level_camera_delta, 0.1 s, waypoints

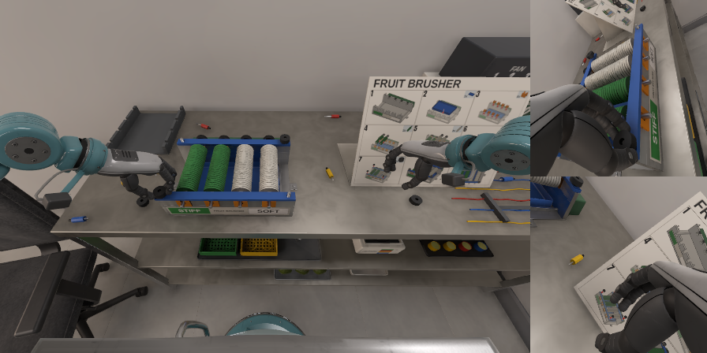R 339 404 321, 0 100 1, -29 0 96, 42, tips 15 18 124, 24 76 125, 6 75 125. L -247 393 268, 0 100 0, -83 0 -55, 20, tips 15 -28 124, 24 -63 125, 6 -64 125. Base. Head 0 52. Camera 1358, 0 78 62, 100 0 0

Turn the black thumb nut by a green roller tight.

R500500500499502500499t500500500i500500500m500501500 L500499501500524500485t503470488i498517494m500512495 B500500500 E499500
